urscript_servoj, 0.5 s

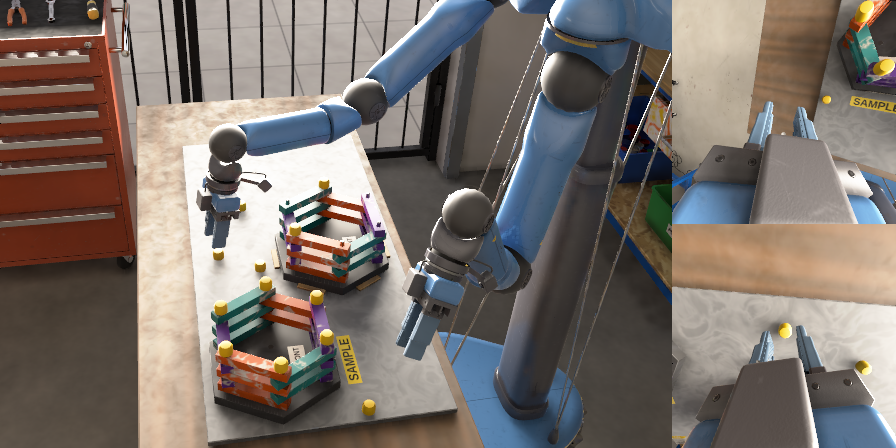R joints -21 49 46 -1 -86 6, 695 15 952, 16 4 -99, 26 -97 0, 35. L joints 41 16 132 0 -114 -45, 426 516 1107, 41 36 -84, 1 -92 -39, 32. Torso joints 724. Base. Camera 744 1328 2020, -18 -76 -62, -98 19 4
servoj([-0.3657, 0.8578, 0.8114, -0.0210, -1.4999, 0.1030]) # right
rq_move(160) # right
servoj([0.7183, 0.2710, 2.2987, 0.0023, -1.9922, -0.7908]) # left
rq_move(168) # left
set_torso([0.724])
set_base([0.000, 0.000, 0.0000])

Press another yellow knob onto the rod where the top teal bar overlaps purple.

servoj([-0.3661, 0.8585, 0.7688, -0.0225, -1.4533, 0.1051]) # right
servoj([0.7179, 0.2714, 2.2978, 0.0019, -1.9921, -0.7906]) # left
set_base([0.000, 0.000, 0.0003])
